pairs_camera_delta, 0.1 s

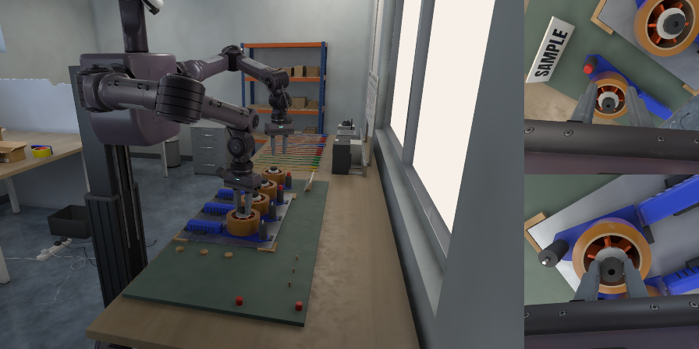R -59 109 1091, 1 95 32, -82 -18 54, 29. L 69 -94 1424, 1 95 32, -96 9 -25, 36. Base. Camera 551, -1 -95 -32

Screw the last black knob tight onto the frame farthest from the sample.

R: position x=-1 y=+1 z=+0 rotation rx=+0.2 ry=+26.0 rz=+9.0 grip=-9 | L: position x=+0 y=+0 z=+0 rotation rx=+0.1 ry=+0.0 rz=+0.0 | base forward=+0 left=+0 turn_left=+0.0
